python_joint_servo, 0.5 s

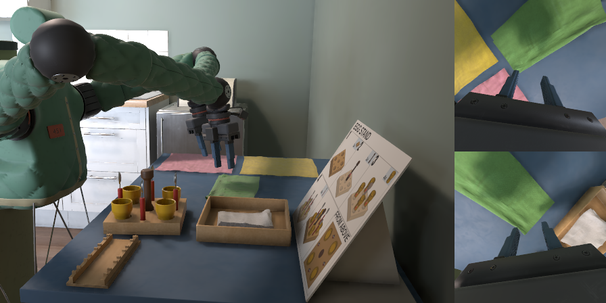R joints 116 34 -112 112 -81 75 17, 723 -71 106, 14 -2 -99, 83 -55 13, 46. L joints 114 41 -107 127 88 -80 44, 640 98 106, 26 4 -96, -63 -75 -20, 46. Torso joints 461. Base. Camera 994 -1276 419, -21 95 -22, 98 22 2
right.servo_j([2.029, 0.597, -1.955, 1.956, -1.410, 1.308, 0.293])
right.gripper.move(0.046)
left.servo_j([1.989, 0.715, -1.859, 2.212, 1.538, -1.395, 0.764])
left.gripper.move(0.046)
torso.move(0.461)
base.move(0.000, 0.000, 0.000)

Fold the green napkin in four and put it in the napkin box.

right.servo_j([2.009, 0.512, -1.961, 1.807, -1.277, 1.347, 0.525])
right.gripper.move(0.049)
left.servo_j([1.970, 0.683, -1.836, 2.185, 1.581, -1.400, 1.079])
left.gripper.move(0.050)
